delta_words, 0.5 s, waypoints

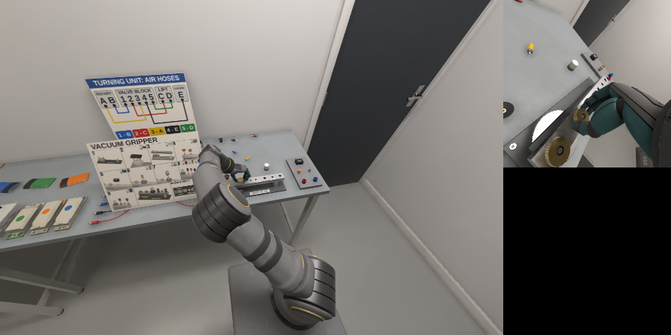R -50 584 486, -1 100 1, 95 0 32, 21, tips 14 20 104, 17 54 105, 4 54 105. Base. Camera 1518, 0 72 69, 100 0 0

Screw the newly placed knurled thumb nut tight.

R left 2 near 1 cw 27 tipright 1 close 15t503510498i500493498m500496499 B500500500
